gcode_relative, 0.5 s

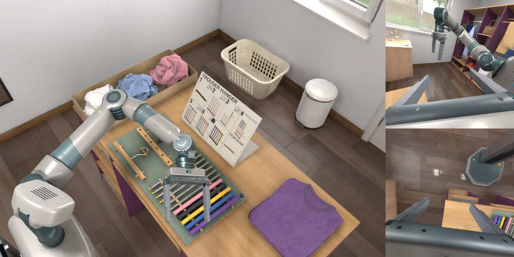R 332 -506 312, 0 0 -100, 0 100 0, 128. L 423 -172 385, -55 -79 -28, -82 45 36, 128. Base. Camera 143 -552 1442, 39 49 -78, 79 -62 0

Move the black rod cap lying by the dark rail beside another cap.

T2 G91 G1 X113.8 Y-10.9 Z20.7 A19.0 B46.1 C37.2 S128.0
